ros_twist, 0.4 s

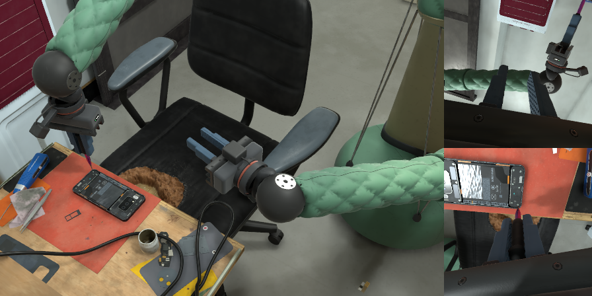R 937 -629 93, 0 0 -100, 32 -95 0, 15. L 842 -376 180, -20 -98 0, 98 -20 0, 28. Camera 1323 -9 817, -56 -37 -74, -54 84 -1

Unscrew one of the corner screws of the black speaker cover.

right_twist: {linear: {x: 0.000, y: -0.001, z: -0.014}, angular: {x: 0.00, y: 0.00, z: 0.00}}
right_gripper: {position: 0.000}
left_twist: {linear: {x: 0.000, y: 0.000, z: 0.000}, angular: {x: 0.00, y: 0.00, z: 0.00}}
left_gripper: {position: 0.028}
